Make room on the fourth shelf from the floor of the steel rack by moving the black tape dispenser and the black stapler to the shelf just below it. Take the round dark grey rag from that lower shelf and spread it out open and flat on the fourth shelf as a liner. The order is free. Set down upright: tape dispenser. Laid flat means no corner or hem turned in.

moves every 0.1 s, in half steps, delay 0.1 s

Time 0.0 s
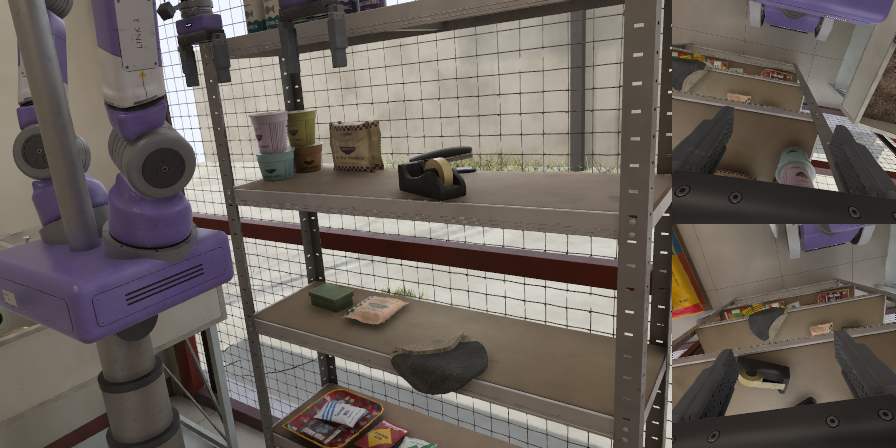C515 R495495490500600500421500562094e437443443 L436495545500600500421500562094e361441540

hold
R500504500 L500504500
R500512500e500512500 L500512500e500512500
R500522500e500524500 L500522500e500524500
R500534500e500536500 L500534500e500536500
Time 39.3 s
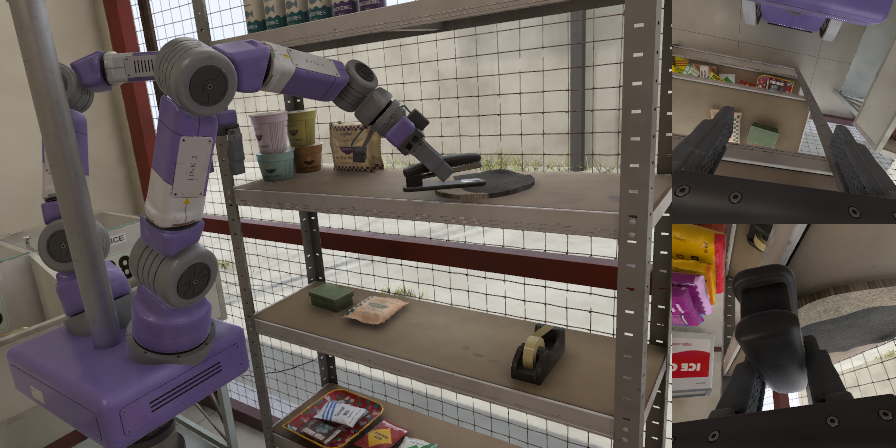C515 R548546493567574494509500600039e453492453 L436542545500600500421500562094e361489540

R481498391
R479506395500498500500
R478530407500490500500
R476556425499484502500e455508462
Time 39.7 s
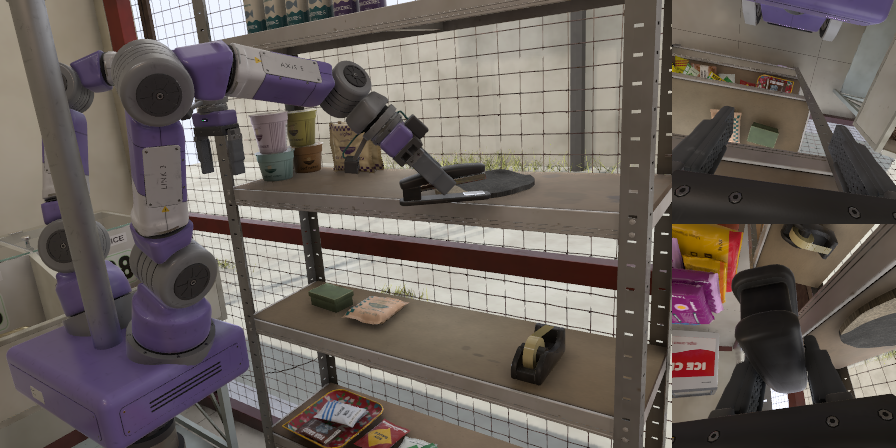C515 R544548470567574495508500600039e441493439 L436542545500600500421500562094e361489540

R477582461499476502500e474504477
R477600495500470500500
R477606518500468500500
R479604525500468500500
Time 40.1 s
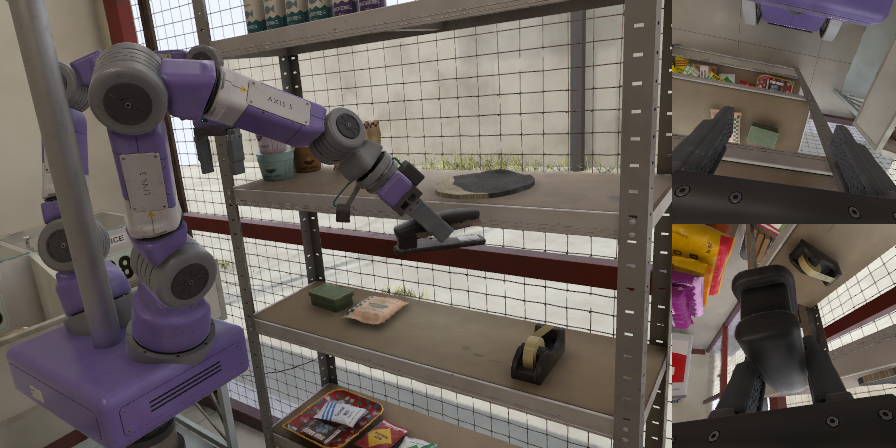C515 R539567464567574508488500599039e435494434 L436542545500600500421500562094e361489540

R484586522500472500500
R486568518500478500500
R486560517500482500500
R485572520499478502500
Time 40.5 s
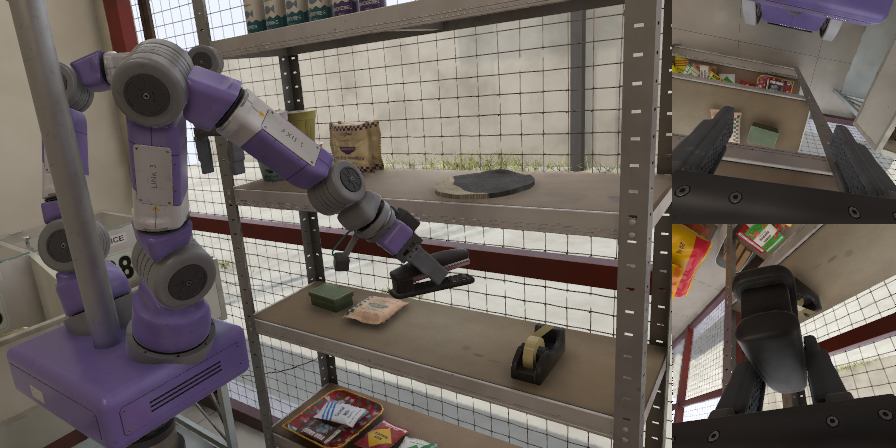C515 R536585468564574521469500595039e442493439 L436542545500600500421500562094e361489540

R482592524500472500500
R479602525500468500500
R477606524500468500500e604538542
R479606527500468500500
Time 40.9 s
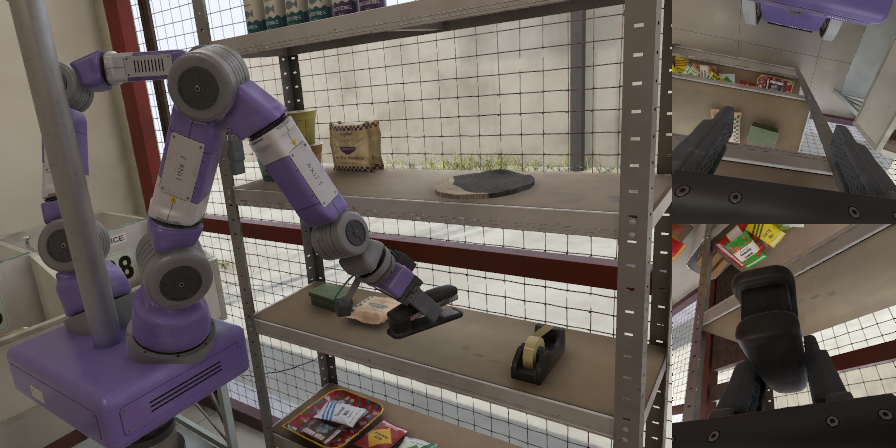C515 R532605473558575533450500587039e458495450 L436542545500600500421500562094e361489540

R483606528500468500500
R497598543500470500500
R517586558500476500500
R538564571498482499500
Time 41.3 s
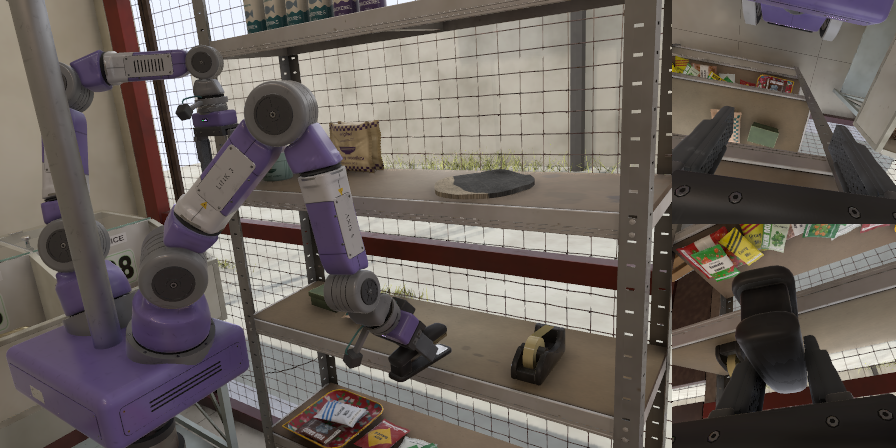C515 R530627481548574546432499573039e481509458 L436542545500600500421500562094e361489540

R556536579498490499500
R568518583500496500500
R572508584
R572506582
